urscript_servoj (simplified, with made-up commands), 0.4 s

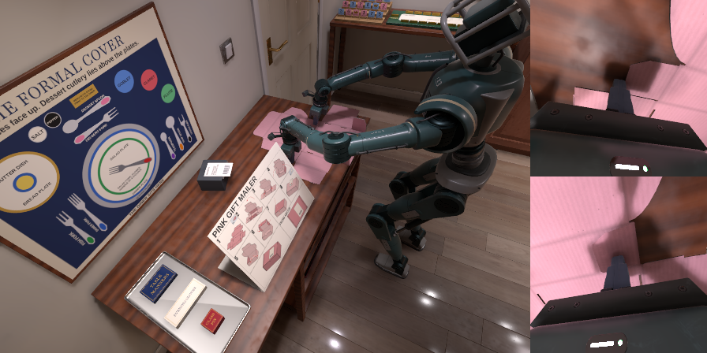R joints 82 -14 -103 33 88 -72 39, 585 71 21, 15 1 -99, 17 -98 2, 0. L joints 86 47 -105 73 92 -72 36, 538 342 12, 0 1 -100, 18 -98 -1, 0. Torso joints 381. Base. Camera -29 1055 978, 48 -45 -76, -77 -63 -11
right: servoj([1.4264, -0.2500, -1.7914, 0.5711, 1.5422, -1.2496, 0.6829])
right: rq_move(255)
left: servoj([1.4941, 0.8264, -1.8373, 1.2692, 1.6115, -1.2522, 0.6299])
left: rq_move(255)
set_torso([0.381])
set_base([0.000, 0.000, 0.0000])

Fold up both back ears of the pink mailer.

right: servoj([1.4156, -0.2602, -1.7917, 0.5480, 1.5434, -1.2436, 0.6695])
left: servoj([1.5419, 0.8266, -1.8117, 1.3052, 1.6231, -1.3128, 0.6572])
left: rq_move(254)
set_base([0.000, 0.000, 0.0001])
